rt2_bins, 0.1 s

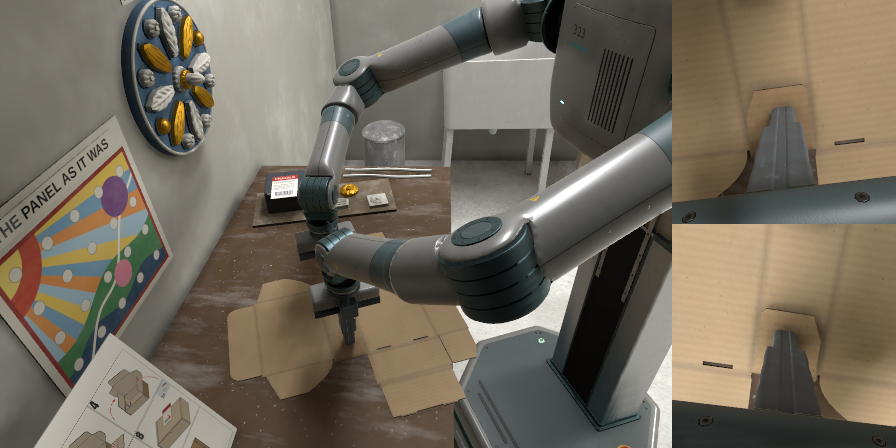R 605 -120 21, 0 9 -100, 100 -1 0, 0. L 607 25 21, 0 -9 -100, -100 1 0, 0. Base. Camera 710 668 820, -13 -78 -61, -97 24 -10

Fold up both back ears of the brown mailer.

0 133 128 128 128 128 128 255 133 128 128 128 128 128 255 128 128 128
